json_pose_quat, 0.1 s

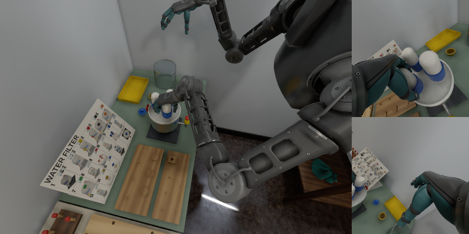R 509 -244 1254, 24 9 -97, 91 33 25, 96, tips 15 -12 123, 21 106 124, 4 106 125, -13 107 122. L 487 54 1012, -2 -1 -100, -100 1 2, 61, tips 15 -8 125, 21 -84 125, 4 -84 125, -12 -85 122. Base. Camera 374 519 1638, 8 -56 -82, -98 -19 3
{"right": {"position": [0.509, -0.244, 1.254], "rotation": [0.072, 0.567, 0.814, 0.106], "gripper": 0.096, "thumb": [0.015, -0.012, 0.123], "index": [0.021, 0.106, 0.124], "middle": [0.004, 0.106, 0.125], "ring": [-0.013, 0.107, 0.122]}, "left": {"position": [0.487, 0.054, 1.012], "rotation": [0.010, 0.702, -0.712, -0.003], "gripper": 0.061, "thumb": [0.015, -0.008, 0.125], "index": [0.021, -0.084, 0.125], "middle": [0.004, -0.084, 0.125], "ring": [-0.012, -0.085, 0.122]}, "base": [0.000, 0.000, 0.000]}

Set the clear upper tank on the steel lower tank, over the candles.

{"right": {"position": [0.510, -0.246, 1.250], "rotation": [0.073, 0.572, 0.810, 0.105], "thumb": [0.015, -0.007, 0.124], "index": [0.021, 0.100, 0.125], "middle": [0.004, 0.100, 0.125], "ring": [-0.013, 0.101, 0.122]}, "left": {"position": [0.487, 0.054, 1.018], "thumb": [0.015, -0.009, 0.125], "index": [0.021, -0.085, 0.125], "middle": [0.004, -0.085, 0.125]}}
